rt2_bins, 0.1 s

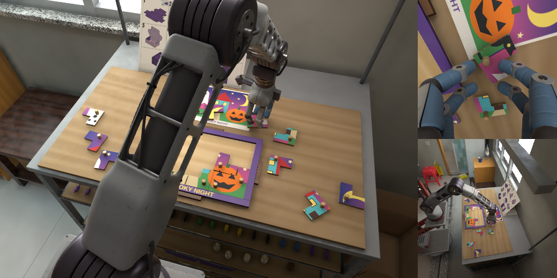R 856 -166 939, 0 0 -100, 96 -27 0, 30, tips 19 -23 147, 18 23 147, -18 23 147, -18 -23 146. Base. Camera 156 -192 1677, 60 17 -78, 26 -97 -1

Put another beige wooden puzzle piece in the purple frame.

0 128 128 124 128 128 128 212 128 129 128 128 128 128 128 128 128 128 128 128 128 128 128
